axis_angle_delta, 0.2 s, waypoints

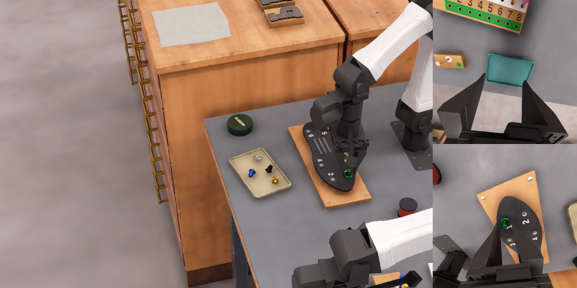R 274 -189 831, 0 -2 -100, 99 -11 0, 25. L 396 295 889, 1 -4 -100, -4 100 -4, 75. Camera 725 1032 2048, -8 -75 -66, -99 16 -6

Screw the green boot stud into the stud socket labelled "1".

right position: -0.2 0.1 0.0; rotation: 0.00 -0.01 1.00 10.0; gripper: 2.4
left rotation: -0.07 0.03 -1.00 0.1
